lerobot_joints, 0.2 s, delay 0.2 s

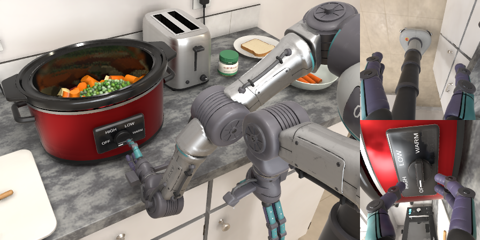R joints 68 4 -3 45 -91 -86 -23, 339 -390 89, 0 -100 0, 0 0 -100, 35, tips 0 -24 97, 8 23 97, -8 23 97. L joints 104 4 74 100 101 73 2, 273 -39 217, 0 0 -100, 0 -100 0, 83, tips 0 50 96, 8 -49 97, -8 -49 97. Torso joints 530. Camera 530 175 658, -39 -67 -63, -87 49 1
{"right_j1.pos": 67.6, "right_j2.pos": 3.6, "right_j3.pos": -2.6, "right_j4.pos": 44.9, "right_j5.pos": -90.7, "right_j6.pos": -85.5, "right_j7.pos": -22.6, "right_grip.pos": 42, "right_thumb_x.pos": 0.0, "right_thumb_y.pos": -23.6, "right_thumb_z.pos": 96.5, "right_index_x.pos": 7.6, "right_index_y.pos": 22.9, "right_index_z.pos": 96.9, "right_middle_x.pos": -7.6, "right_middle_y.pos": 22.9, "right_middle_z.pos": 96.9, "left_j1.pos": 103.7, "left_j2.pos": 3.7, "left_j3.pos": 74.0, "left_j4.pos": 99.6, "left_j5.pos": 101.4, "left_j6.pos": 73.2, "left_j7.pos": 2.3, "left_grip.pos": 100, "left_thumb_x.pos": 0.0, "left_thumb_y.pos": 50.0, "left_thumb_z.pos": 96.0, "left_index_x.pos": 7.6, "left_index_y.pos": -49.3, "left_index_z.pos": 96.7, "left_middle_x.pos": -7.6, "left_middle_y.pos": -49.3, "left_middle_z.pos": 96.7, "t1.pos": 529.9}

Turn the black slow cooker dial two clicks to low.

{"right_j1.pos": 66.7, "right_j2.pos": 6.9, "right_j3.pos": -4.5, "right_j4.pos": 43.1, "right_j5.pos": -91.9, "right_j6.pos": -81.7, "right_j7.pos": -23.2, "right_grip.pos": 24, "right_thumb_x.pos": 0.0, "right_thumb_y.pos": -14.8, "right_thumb_z.pos": 96.6, "right_index_x.pos": 7.6, "right_index_y.pos": 15.3, "right_index_z.pos": 96.9, "right_middle_x.pos": -7.6, "right_middle_y.pos": 15.3, "right_middle_z.pos": 96.9, "left_j1.pos": 103.7, "left_j2.pos": 3.7, "left_j3.pos": 74.0, "left_j4.pos": 99.6, "left_j5.pos": 101.4, "left_j6.pos": 73.2, "left_j7.pos": 2.3, "left_grip.pos": 100, "left_thumb_x.pos": 0.0, "left_thumb_y.pos": 50.0, "left_thumb_z.pos": 96.0, "left_index_x.pos": 7.6, "left_index_y.pos": -49.3, "left_index_z.pos": 96.7, "left_middle_x.pos": -7.6, "left_middle_y.pos": -49.3, "left_middle_z.pos": 96.7, "t1.pos": 529.8}
